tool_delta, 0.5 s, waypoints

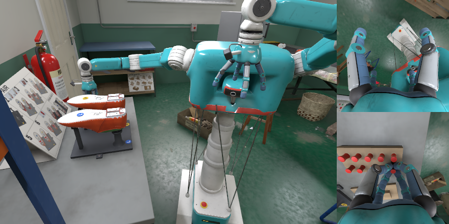R -451 498 973, 0 100 0, 64 0 77, 8, tips 0 -10 124, 11 0 125, 0 11 125, -11 0 124. L 228 209 532, 0 100 0, -99 0 16, 126, tips 0 73 123, 73 0 123, 0 -73 123, -73 0 123. Base. Camera 535, 1 51 86, 100 -2 0

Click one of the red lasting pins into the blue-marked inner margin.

R500500480500500500492t500512492i482500488m500483489r517500489 L500500500 B500500500
